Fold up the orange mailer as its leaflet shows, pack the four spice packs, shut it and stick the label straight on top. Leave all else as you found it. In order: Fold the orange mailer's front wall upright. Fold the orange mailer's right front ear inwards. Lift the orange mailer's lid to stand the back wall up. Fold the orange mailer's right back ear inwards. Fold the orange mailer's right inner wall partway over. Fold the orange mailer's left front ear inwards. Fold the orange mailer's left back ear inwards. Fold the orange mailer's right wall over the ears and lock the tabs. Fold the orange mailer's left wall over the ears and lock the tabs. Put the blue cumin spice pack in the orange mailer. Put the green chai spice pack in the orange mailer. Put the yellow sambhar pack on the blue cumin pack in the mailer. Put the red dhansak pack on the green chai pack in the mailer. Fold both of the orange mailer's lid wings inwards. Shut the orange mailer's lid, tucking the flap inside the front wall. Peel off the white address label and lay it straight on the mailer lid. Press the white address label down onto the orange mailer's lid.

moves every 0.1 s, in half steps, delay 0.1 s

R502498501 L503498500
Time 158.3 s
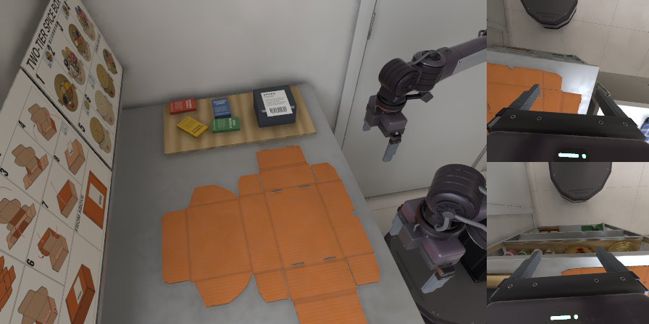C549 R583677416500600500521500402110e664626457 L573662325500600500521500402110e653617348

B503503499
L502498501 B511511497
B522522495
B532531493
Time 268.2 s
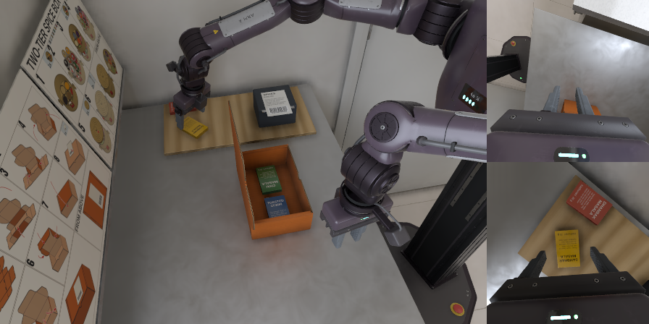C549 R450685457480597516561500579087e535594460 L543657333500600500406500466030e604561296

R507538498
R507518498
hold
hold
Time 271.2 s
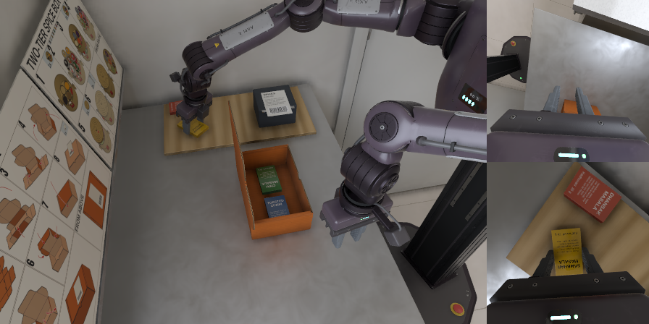C549 R450689457479596516562500579053e535596461 L543657333500600500406500466030e604561296

R517402499500502500500
R546414503500508500500
R578438505501514498500
R600466508501518498500
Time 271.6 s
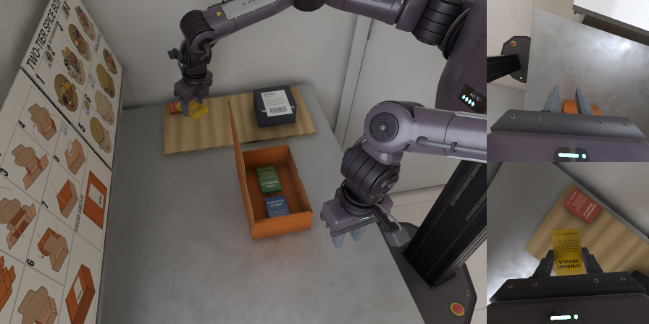C549 R457670457480596517565501576053e541586473 L543657333500600500406500466030e604561296

R608488507498520499500
R611498504498522499500
R609500497501522498500e537504546
R608500480501524498500e529484528
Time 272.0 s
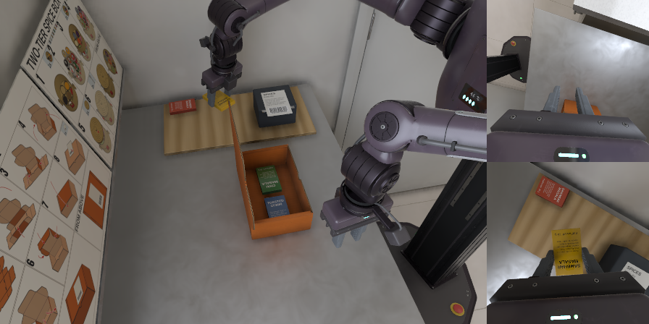C549 R480667459482596519576501565053e552587489 L543657334500600500406500466030e604561296

R604500464500524497500e518466510
R594500444500524497500e498462487
R580500427500522500500e481462467
R564502412500520500500e466464448
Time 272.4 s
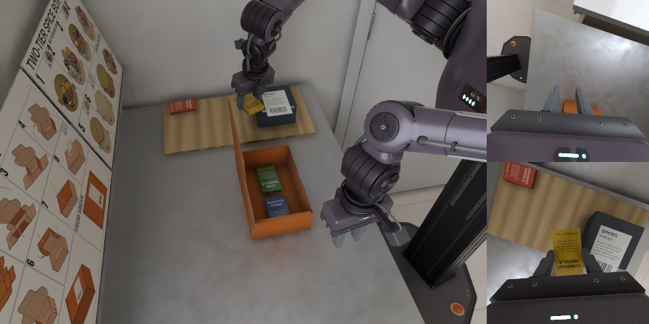C549 R500667450486596522586501551053e553580488 L543657333500600500406500466030e604561296

R549502405500518497500e454468431
R537502397500516497500e451470414
R527502393498516499500e455462399
R519500394498514499500e461468393
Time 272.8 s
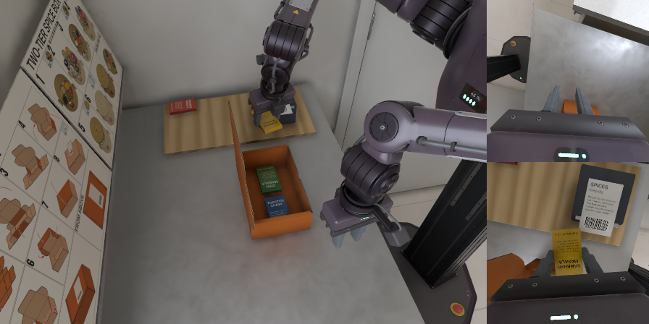C549 R510668428489596524592500539053e544572471 L543657333500600500406500466030e603561296

R514500393500512500500e467474389
R512502393499512502500e476480388
R512500393497512500500e483490392
R512500393498512499500e489500394
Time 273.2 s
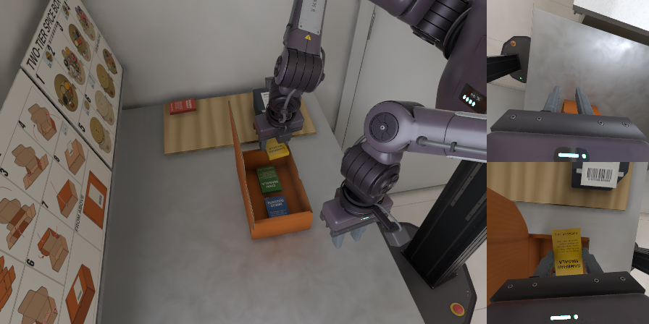C549 R512669408492596525595500531053e539568453 L543657333500600500406500466030e603561296

R510502394500510500500e497500388
R509512399500510500500e503508391
R508530409499510502500e502526401
R505560440499508502500
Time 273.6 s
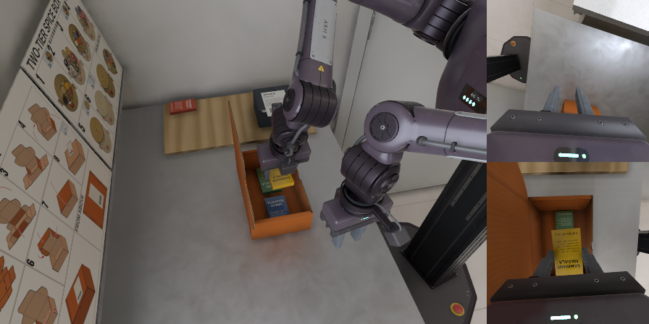C549 R514670384494596526597500522053e538568429 L543657333500600500406500466030e604561296

R500584473
R497580495
R497558503
R500538506
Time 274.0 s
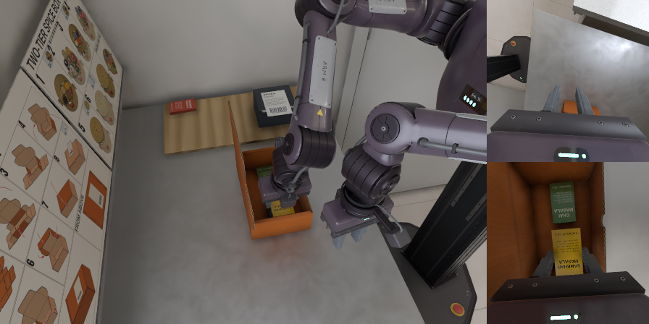C549 R514686375495596526598500519053e537579418 L543657333500600500406500466030e604561296

R503524503500500500517
R503510500500500500500
hold
hold
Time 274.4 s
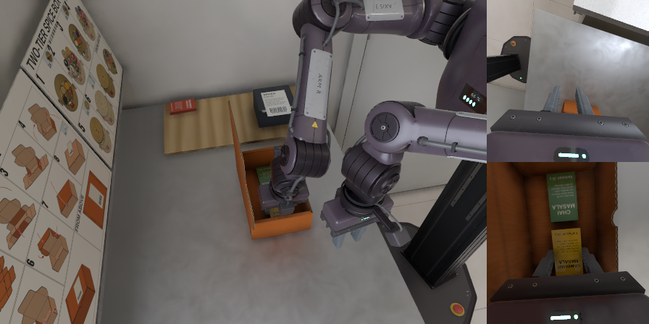C549 R514692376495597526598500519065e536583417 L543657333500600500406500466030e604560296

hold
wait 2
R502498501
R500498503
hold
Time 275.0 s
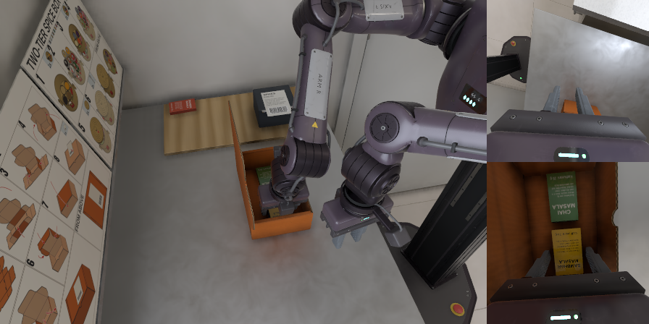C549 R514692376495597526598500519070e536583417 L543657333500600500406500466030e604561296

R500500503
hold
hold
R504468501
R506438502
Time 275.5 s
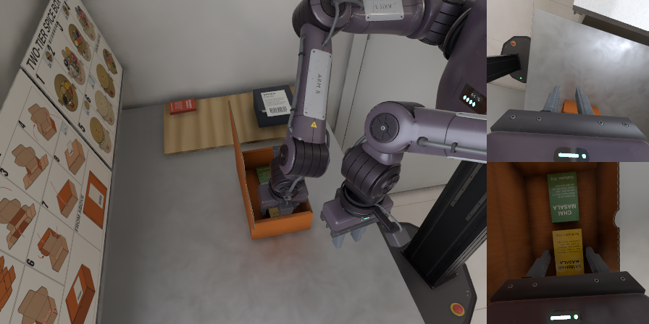C549 R514691376495596526598500519070e536583417 L543657333500600500406500466030e604561296

R506412505
R505404518500496500535
R499426550502488501500
R493460584503482500500
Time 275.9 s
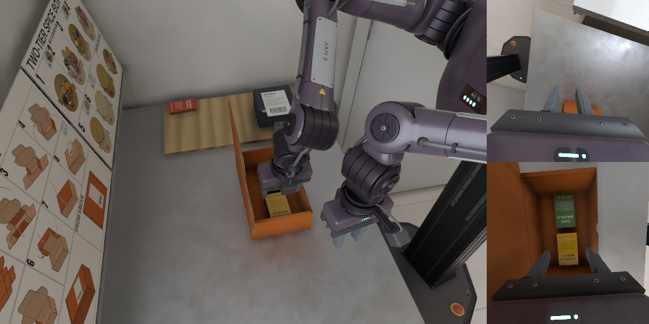C549 R514672381493596525597501523070e538570427 L543657333500600500406500466030e604560296

R488482604503478500500
R487492611502478501500e507480589
R490496611503476503500
R490494608504476501500
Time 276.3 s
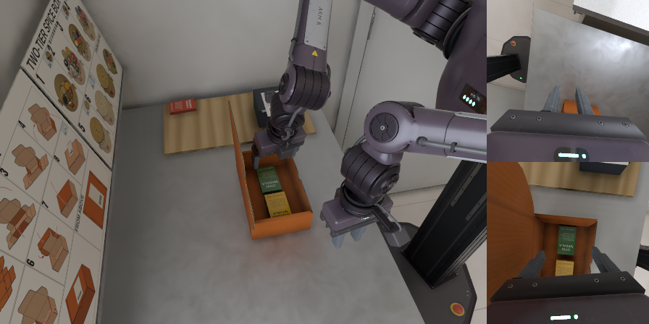C549 R511669405488596525592501540105e539566448 L543657333500600500406500466030e603560296

R488494607504476501500
R487494609504476501500e530500590
R486496607503476503500e537506591
R483496605503474503500e539526595
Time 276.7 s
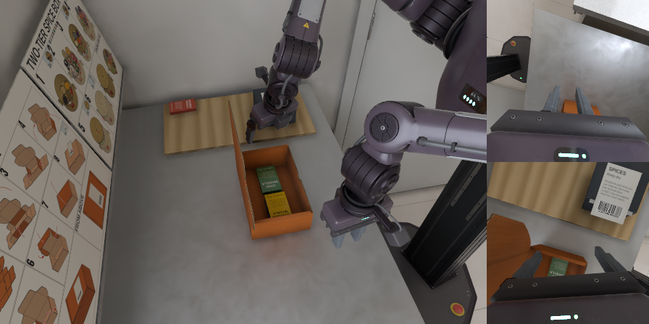C549 R507668429482595525583501556105e546566470 L543657333500600500406500466030e604561296

R467496598503470503500e537548594
R449498591503466503500e536558583
R431502578505462504500e530562563
R418502563503458505500e520564544
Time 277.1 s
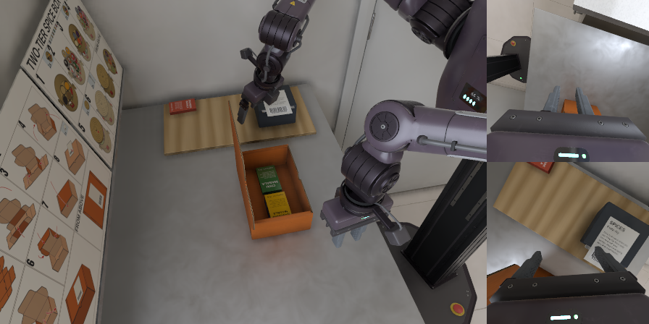C549 R496669449475595520565501576105e555579490 L543657334500600500406500466030e603561296

R408502553503458505500e509550524
R402502547503458505500e498540509
R401502543502456507500e493528499
R402504542502456507500e487520491
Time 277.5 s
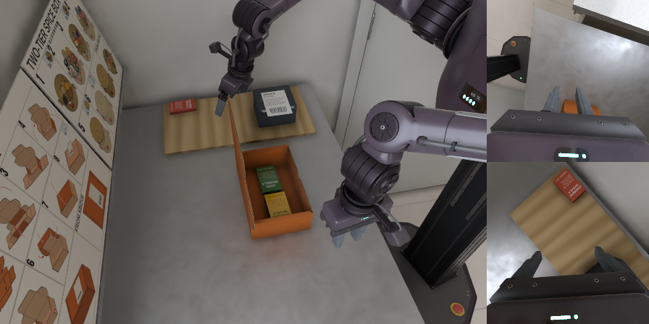C549 R475670460467593512538501593105e557588494 L543657333500600500406500466030e604561296

R399502539503456508500e473520479
R400502538502456507500
R402504536500456506500
R403502535502456507500
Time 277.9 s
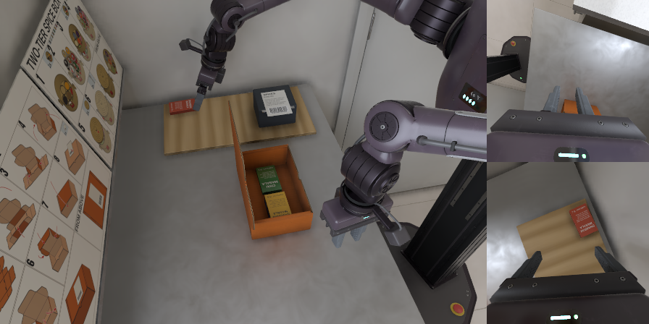C549 R452672470461592502506501600105e550590488 L543657334500600500406500466030e604561296

R418500526502464507500
R443498516500474506500
R472496505499486504500
R493496496
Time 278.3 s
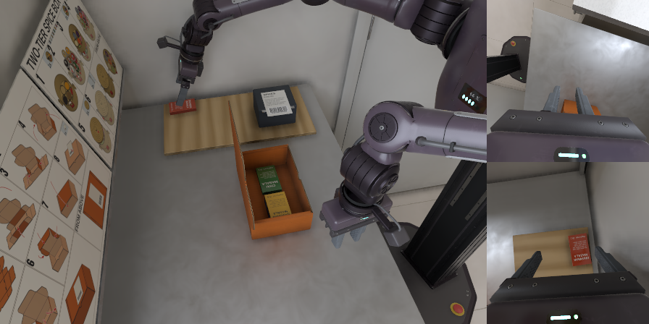C549 R439673476459591494486500599105e543592479 L543657333500600500406500466030e604561296

hold
hold
hold
hold
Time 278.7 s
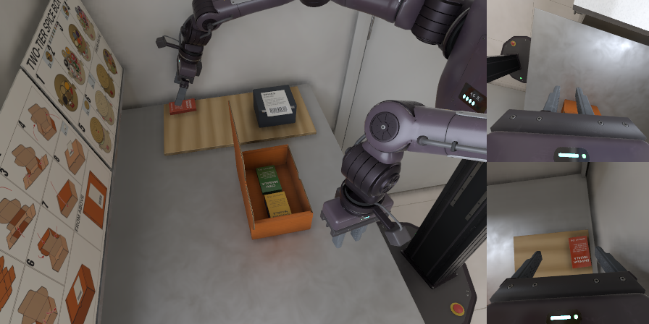C549 R439672475458591494485500599105e543592478 L543657333500600500406500466030e604560296

R504496495
R505496494
R505496494
hold
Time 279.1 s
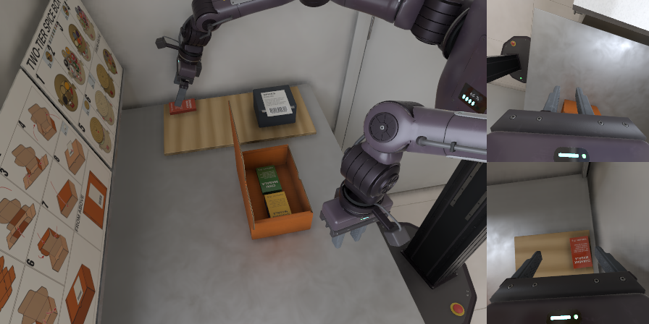C549 R439672475458591494485500599105e543592478 L543657333500600500406500466030e604560296

hold
R506514505500498500500
R508534512
R508550518
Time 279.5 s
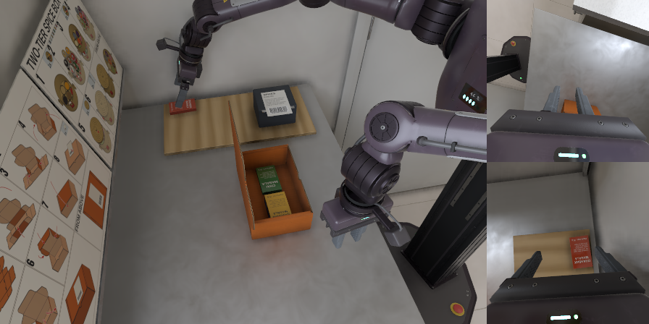C549 R439676476458591493485500599105e542594478 L543657333500600500406500466030e604560296

R507556519
R505554512
R505546504
R506534500
